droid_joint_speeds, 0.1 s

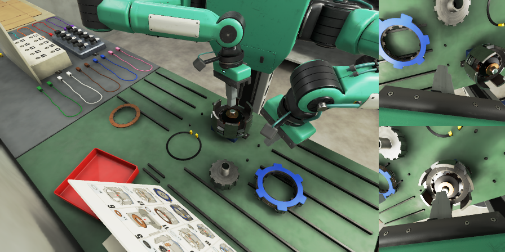R joints 102 15 -90 121 -87 79 -43, 399 65 973, 11 18 -98, -49 -85 -21, 0. L joints 104 54 -97 118 109 -84 32, 483 209 965, -10 -17 -98, -49 -85 20, 0. Torso joints 552. Base. Camera 877 215 1418, -56 -36 -75, -51 86 -3

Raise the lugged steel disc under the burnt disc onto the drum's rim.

[0.12, 0.22, 0.06, 0.55, 0.06, 0.08, 0.79, 1.00, -0.02, -0.34, 0.14, 0.14, 0.08, 0.02, 0.04, 1.00, 0.000, 0.000, 0.000, 0.00]
